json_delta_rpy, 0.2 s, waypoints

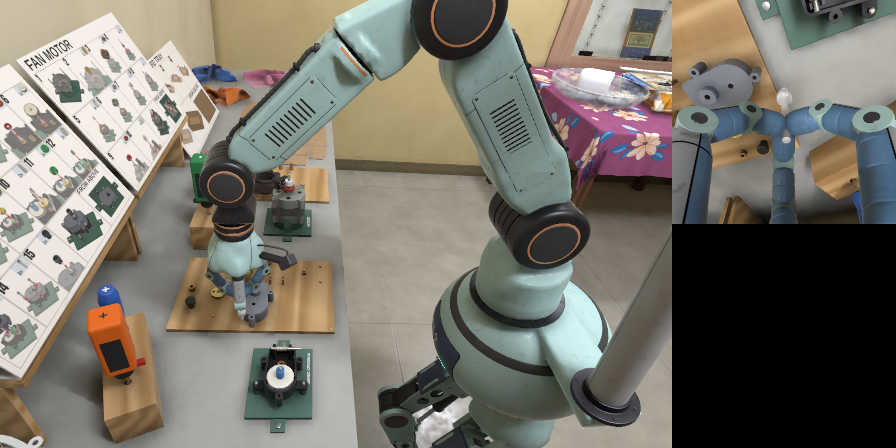R 459 15 117, 0 0 -100, 77 64 0, 1, tips 0 -7 132, 8 5 132, -8 4 132. Base. Camera 357 527 671, -9 -80 -60, -100 5 8

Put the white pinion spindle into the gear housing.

{"arm": {"position": {"x": -66.7, "y": 68.4, "z": 0.0}, "rotation": {"roll": -0.2, "pitch": 0.3, "yaw": -0.2}, "grip": 0.00, "thumb": {"thumb_x": 0.0, "thumb_y": 3.8, "thumb_z": -2.2}, "index": {"index_x": -6.3, "index_y": -3.5, "index_z": -4.3}, "middle": {"middle_x": 6.4, "middle_y": -3.2, "middle_z": -4.1}}, "base": {"forward": 0.5, "left": 0.1, "turn_left": 0.0}}
